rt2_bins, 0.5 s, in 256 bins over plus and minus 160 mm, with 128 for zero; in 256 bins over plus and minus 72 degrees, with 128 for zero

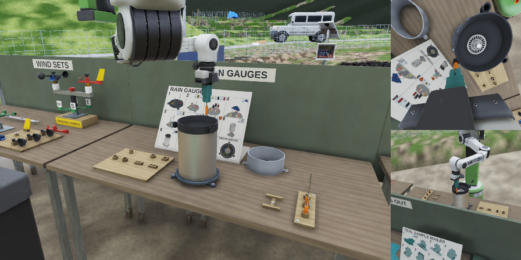R 878 71 312, -1 0 -100, -90 43 1, 2. Base. Camera -146 -288 548, 88 35 -33, 37 -93 0

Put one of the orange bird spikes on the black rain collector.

0 128 128 120 128 128 128 255 128 128 128
